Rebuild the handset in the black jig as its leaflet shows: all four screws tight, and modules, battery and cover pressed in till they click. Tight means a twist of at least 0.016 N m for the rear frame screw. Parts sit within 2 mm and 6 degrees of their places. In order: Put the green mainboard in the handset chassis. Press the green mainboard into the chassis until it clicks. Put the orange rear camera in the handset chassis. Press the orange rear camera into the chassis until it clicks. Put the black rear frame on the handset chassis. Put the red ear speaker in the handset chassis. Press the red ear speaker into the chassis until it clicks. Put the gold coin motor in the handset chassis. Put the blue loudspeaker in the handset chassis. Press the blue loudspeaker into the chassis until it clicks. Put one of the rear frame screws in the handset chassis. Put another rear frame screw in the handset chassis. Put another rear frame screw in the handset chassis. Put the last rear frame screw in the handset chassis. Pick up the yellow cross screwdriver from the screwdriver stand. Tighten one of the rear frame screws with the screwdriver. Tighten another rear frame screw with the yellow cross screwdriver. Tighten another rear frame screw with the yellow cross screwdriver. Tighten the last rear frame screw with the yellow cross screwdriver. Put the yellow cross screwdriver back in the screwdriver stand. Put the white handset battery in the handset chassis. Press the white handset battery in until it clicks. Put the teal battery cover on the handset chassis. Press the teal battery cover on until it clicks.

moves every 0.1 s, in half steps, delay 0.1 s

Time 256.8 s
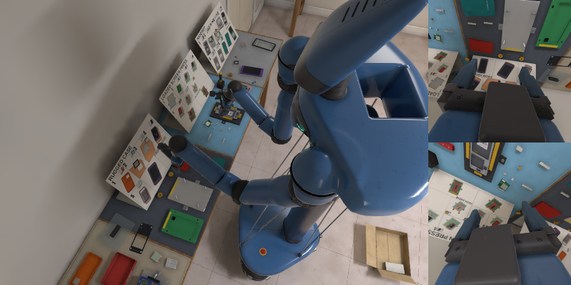C559 R489831507464591521517529406094e562794436 L447808408495599516453512413094e513779359

hold
R498498495501496498500 L501500494501496503500
R496494489503490497500 L503502484502490505500
R492488479506482496500 L506502472503480508500
R489484469508476492500 L509504460505472509500
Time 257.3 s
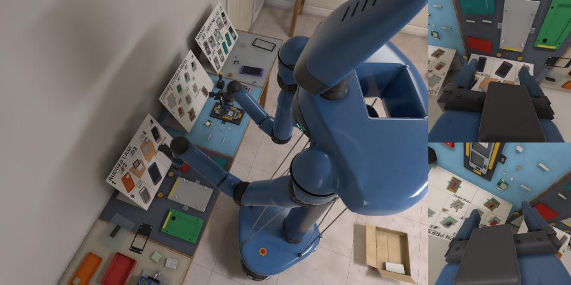C559 R488830505465591521525531408094e562794436 L447808405490598517460512409094e516781356

R486480461510468491500 L512506446509464510500
R481478453513462490500 L514506432510456513500
R481476448514458489500 L516508418512448512500
R479474447514456489500 L521510407513440510500
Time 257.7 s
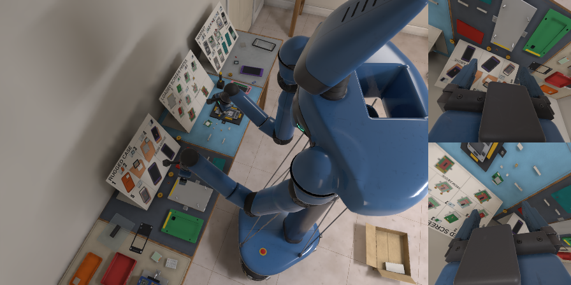C559 R484825495466592520552536422094e564794435 L450810391476595519490517402094e528789346

R481476453511460490500 L523512401514434508500
R484480461510466491500 L523512397514432504500
R487486470507474494500 L524512395513434499500
R490490478504482495500 L526514396514434497500
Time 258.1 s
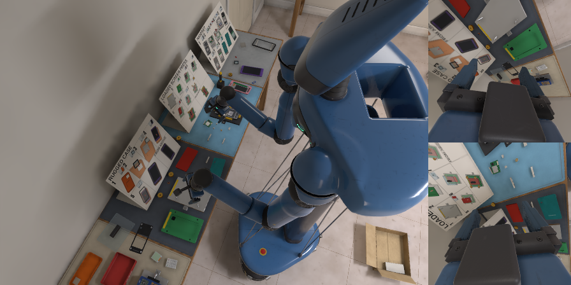C559 R480821486467593519572537442094e564794436 L456812368464592514538528412094e544793335

R494494489503488497500 L528514395515434496500
R498498495 L529514393513434495500
L529514393511434494500
L528514395511434494500
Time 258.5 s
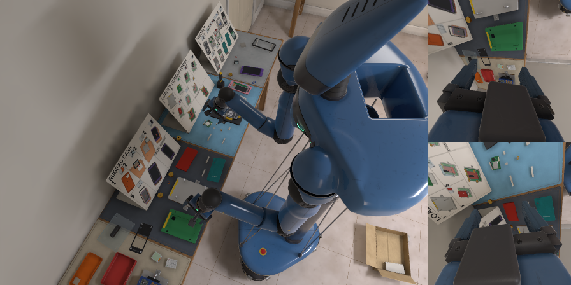C559 R480820484467593519576537446094e564794436 L462815344462593505576534445094e556794331

L528514395512432497500
L527512392512432498500
L526512400510438498500
L524512410509444500500
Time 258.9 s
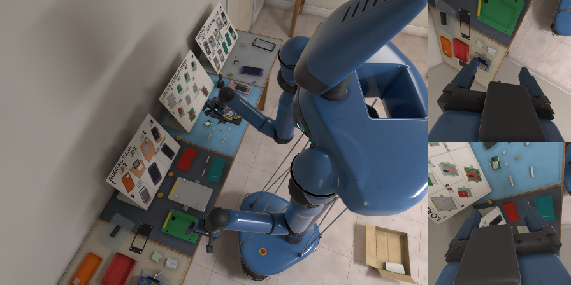C559 R480820484467593519575537446094e564794436 L468818321464593496593536493094e563794332

L519510426506454501500
L516508437506462501500
L512506453504470502500
L509504465504478502500
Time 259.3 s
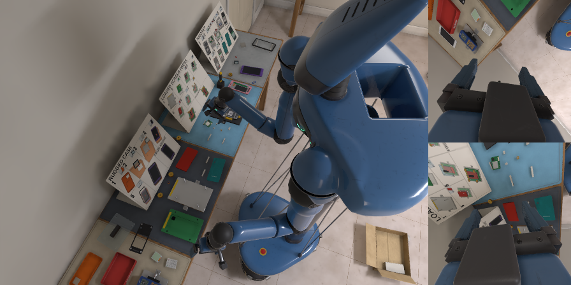C559 R480820484467593519575537446094e564794436 L472820307465593490590536523094e564794334

L505502478502486501500
hold
hold
hold
R500504500 L500504500
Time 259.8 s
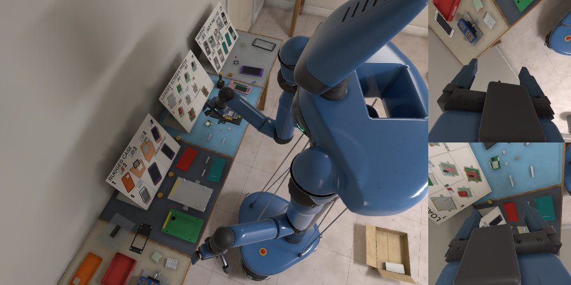C559 R480820484467593519575537446094e564794436 L473820305465593489589536529094e564794334

R500514500e497516501 L500516500e500516500
R502530501e497534501 L502530501e500534500
R500542500e500544500 L500542500e500542500
R500550500e503542499 L500550500e504542502
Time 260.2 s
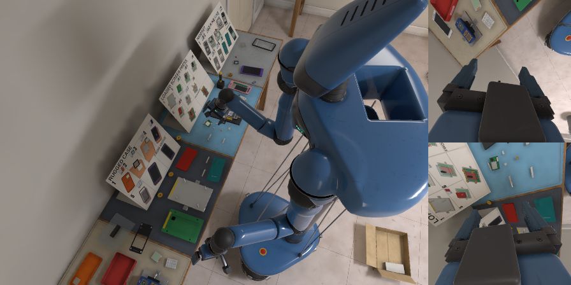C559 R480824484468593519576537446094e564798436 L473824305465593489589536529094e565797334

R500550500e503542499 L500550500e504542502
R500546500e500542500 L500546500e502542501
R500542500e500540500 L500542500e500540500
R500538500e500540500 L500538500e500540500
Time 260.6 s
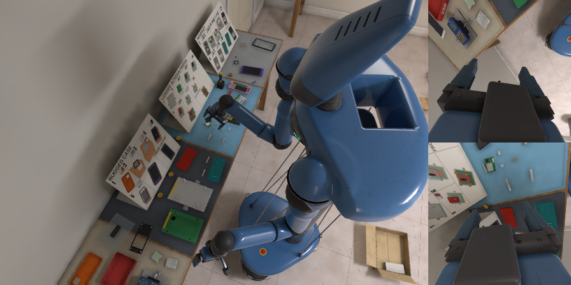C559 R480836484467593519575537446094e564809436 L473836305465593489589536529094e565809334

R500536500e497540501 L500536500e500540500
R500538500e497540501 L500538500e500540500
R500536500e497540501 L500536500e500540500
R500528500e497540503 L500528500e496540498
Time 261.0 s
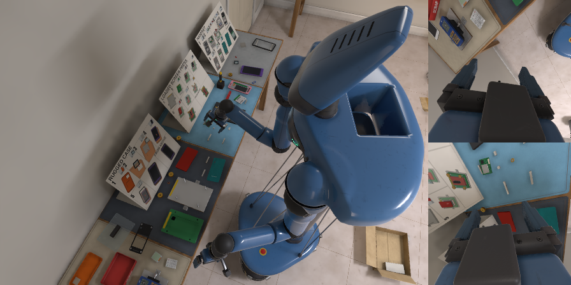C559 R480845484468593519575537446094e564818436 L473845305465593489589536529094e565818334

R500514500e495526502 Le496526498
L500502500
hold
hold
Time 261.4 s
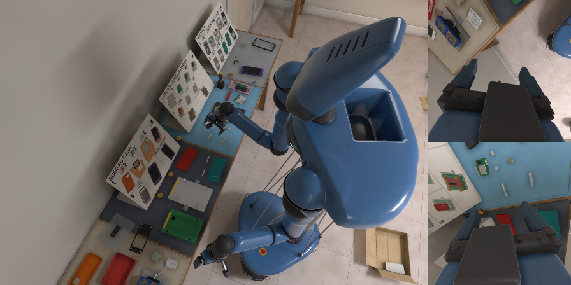C559 R479847484467593519575537446094e564821436 L473847305465593489589537529094e564821334

hold
hold
B503504493
B510511478
B518519462
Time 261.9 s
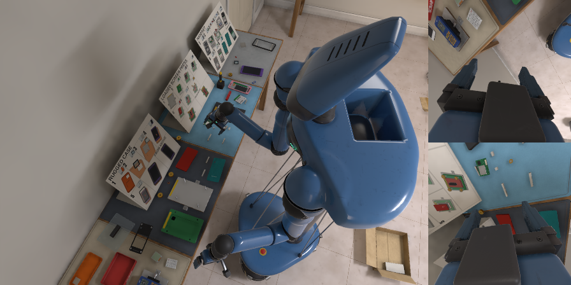C559 R481847485468593519574537445094e563821435 L471847306465593489589537527094e561821333

B525525448
R493500495 B530530439
B532532436
B531530438
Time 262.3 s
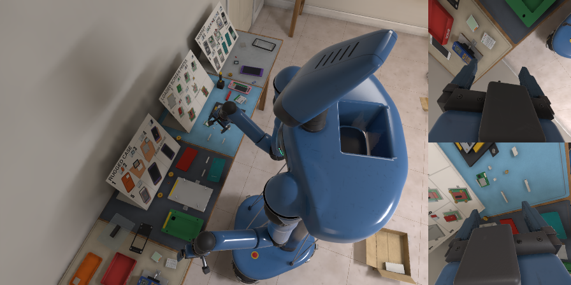C559 R485847488471593524566537435094e561821428 L451847312464593494592537514094e545821327

B526526444
B520521455
B513513472
B505505489
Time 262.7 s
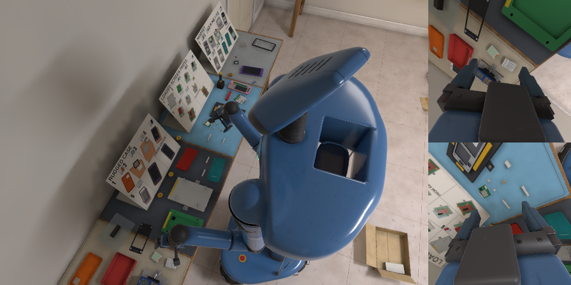C559 R491848491475593528554537425094e556821419 L427848323464593500593536499094e523821322

hold
hold
hold
hold
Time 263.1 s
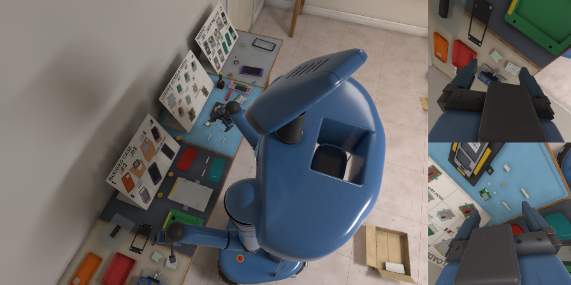C559 R492847492476593529553537424094e555821418 L425847325464593501593536497094e521821322

hold
R491504505500496500500
R485510513498494499500
R480516522499490497500
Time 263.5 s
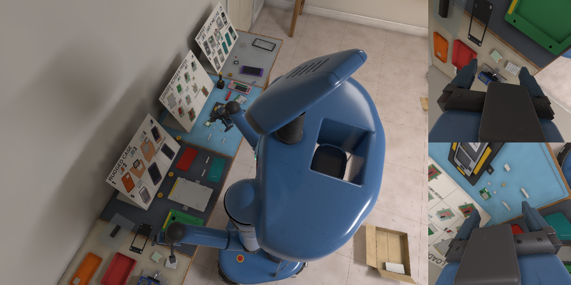C559 R491848492475593528554537424094e555821418 L425847325464593501593536497094e521821322

R472520529497486497460
R461526535496482498460
R452532540494478498460
R450538544494476498460
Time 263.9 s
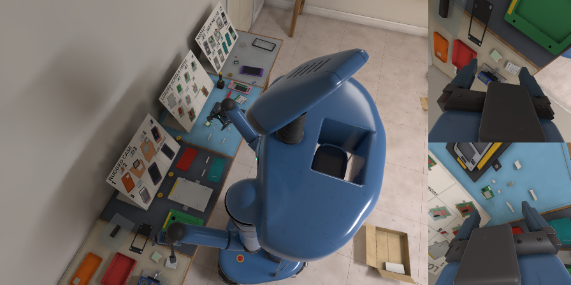C559 R484854499474594523564534431085e546821429 L425847325464593501593536497094e521821322

R450542544494476498460
R457546538494480498465
R465546531496484498500
R474542524498486499500
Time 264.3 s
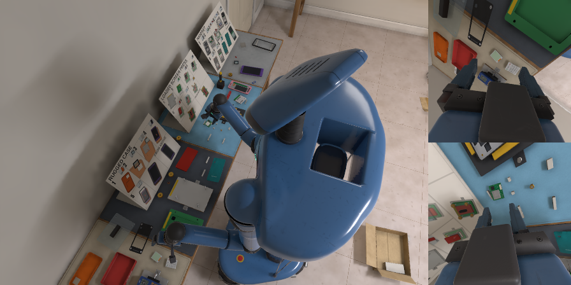C559 R473863508473595514575530441029e538819439 L425847325464593501593536497094e521821322

R480536515497490501500
R490532509497494501500
R496526505
R500520500
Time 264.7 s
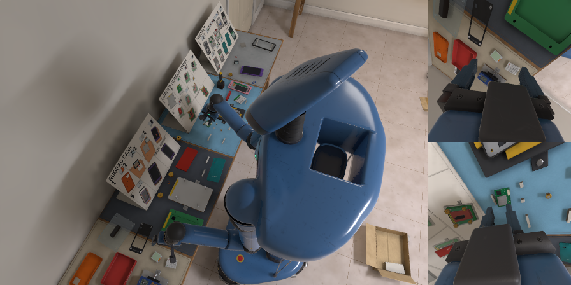C559 R470871511473596510579528446029e535818443 L425847325464593501593536497094e521821322

R500514500
R500508500
hold
hold
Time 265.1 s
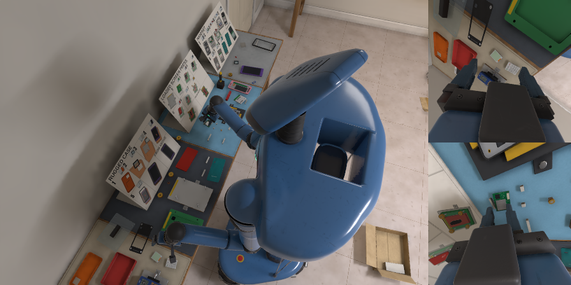C559 R470874511472596510579529446029e535818443 L425847325464593501593536497094e521821322

R500500500
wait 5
R503500499
hold
hold
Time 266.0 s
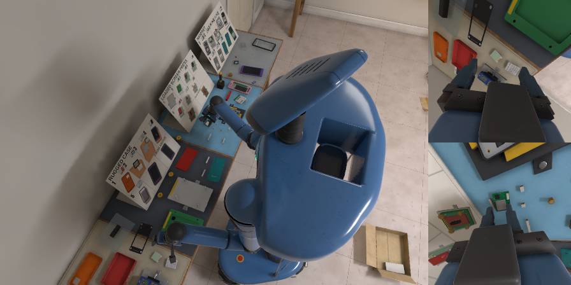C559 R470874511472596510579529446029e535818443 L425847325464593501593536497094e521821322

R500498500
hold
R500500500
R502504501501500498500
R502510501
R502514501503500499500
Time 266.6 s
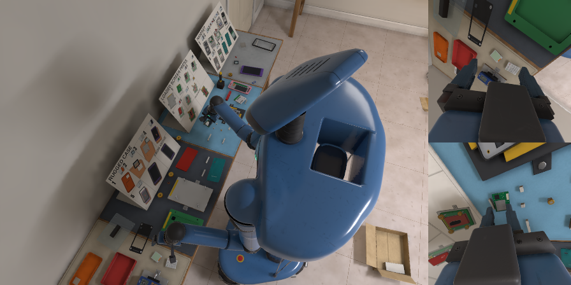C559 R470875511473596510579528446029e535818443 L425847325464593501593536497094e521821322

R501516503
R500514500
R497510501
hold
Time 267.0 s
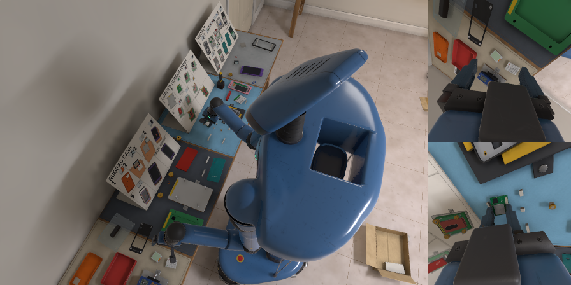C559 R470878512473596511579528446029e535818442 L425847325464593501593536497094e521821322

hold
R500502500500500500487
hold
hold
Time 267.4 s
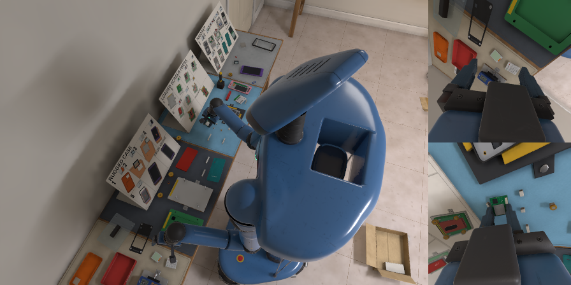C559 R470878512473596512579529446029e535818443 L425847325464593501593536497094e521821322

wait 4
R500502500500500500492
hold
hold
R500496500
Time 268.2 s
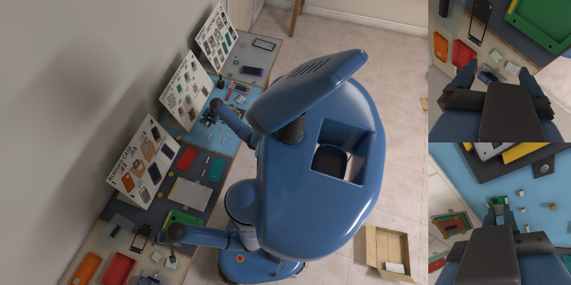C559 R470878512473596512579529446021e535818442 L425847325464593501593536497094e521821322

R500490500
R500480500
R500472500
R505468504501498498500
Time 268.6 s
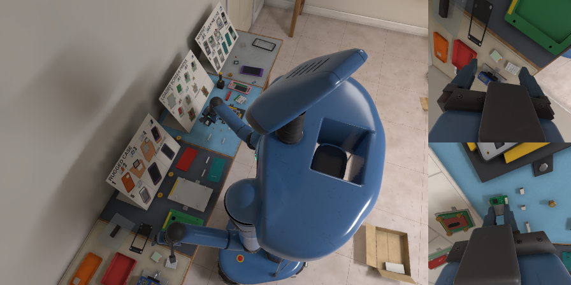C559 R470874512473596512579529446021e536818442 L425847325464593501593536497094e521821322

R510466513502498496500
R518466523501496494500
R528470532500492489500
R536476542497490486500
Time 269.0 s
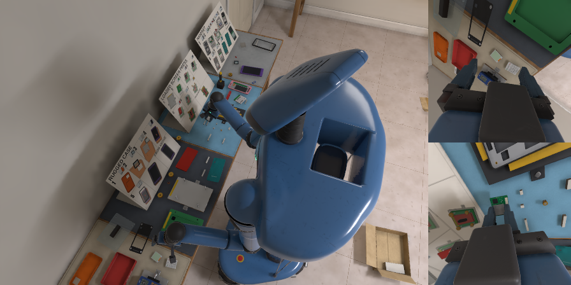C559 R474867516477597512582525449021e534817445 L425847325464593501593536497094e521821322

R546486549495488482500
R549498552495486482500
R548510551495488482500
R545518548493490482500
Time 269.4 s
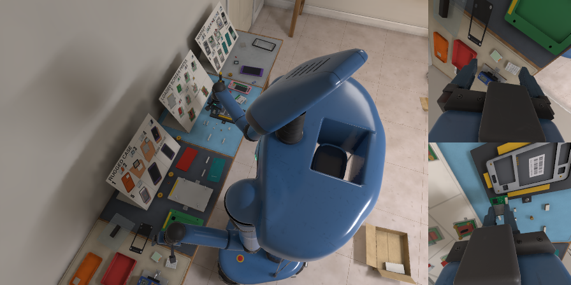C559 R483866526488599507589514456021e532814453 L425847325464593501593536497094e521821322

R540520544495490482500
R531518533495490487500
R521518522495494491500
R512516512496498494500
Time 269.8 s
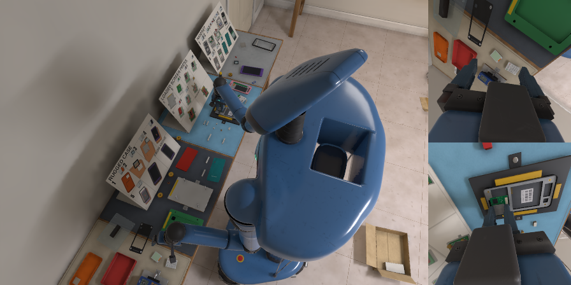C559 R491871535499600500593501462021e529808464 L425847325464593501593536497094e521821322

R506514502
R500508500
R500504500
hold
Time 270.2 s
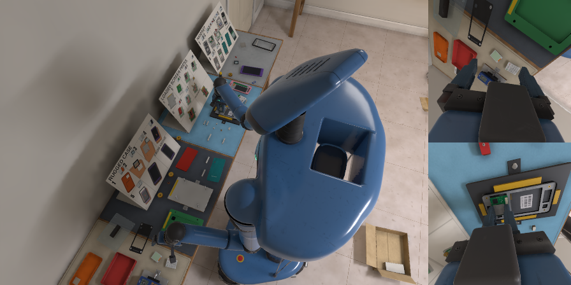C559 R492873536501600500593499463021e529807465 L425847325464593501593536497094e521821322

hold
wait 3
R498502499
R498506499
R500508500
